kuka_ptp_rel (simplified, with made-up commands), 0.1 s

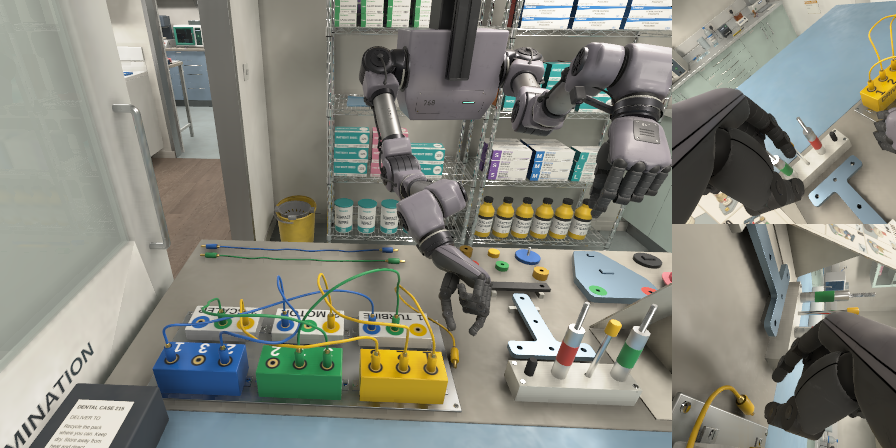R joints 42 -6 66 19 -53 -83, 769 -170 54, 68 -24 -69, 40 92 7, 10, tips 15 29 124, 22 65 126, 5 43 75, -11 40 66, -27 38 59. L joints 74 -19 48 2 -83 -1, 743 23 270, 1 -11 -99, -94 34 -5, 11, tips 15 -28 124, 22 -65 126, 5 -44 74, -11 -40 66, -27 -37 59. Torso joints 543. Base. Camera 1261 -432 537, -87 6 -48, 7 100 1

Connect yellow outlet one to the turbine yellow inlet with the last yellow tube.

R: PTP_REL {A1 -0.12, A2 0.01, A3 -0.02, A4 0.05, A5 0.12, A6 -0.07}
R: GRIP(9.7)
L: GRIP(11.7)
